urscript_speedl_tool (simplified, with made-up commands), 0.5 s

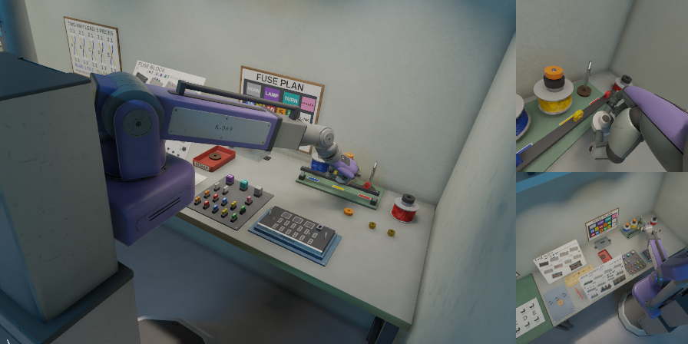R 346 569 997, 4 94 35, 99 0 -12, 13, tips 17 24 105, 17 71 105, 7 32 70, -8 29 64, -17 31 57. Base. Camera 656, 5 49 87, 100 -10 0

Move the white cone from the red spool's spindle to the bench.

speedl(in_tool([-0.075, -0.034, 0.128, -0.07, 0.00, 0.17]), a=5)
rq_move(255)
set_thumb([0.000, 0.000, 0.000])
set_index([0.000, 0.000, 0.000])
set_middle([0.000, 0.000, 0.000])
set_ring([0.000, 0.000, 0.000])
set_little([0.000, 0.000, 0.000])
set_base([0.000, 0.000, 0.000])
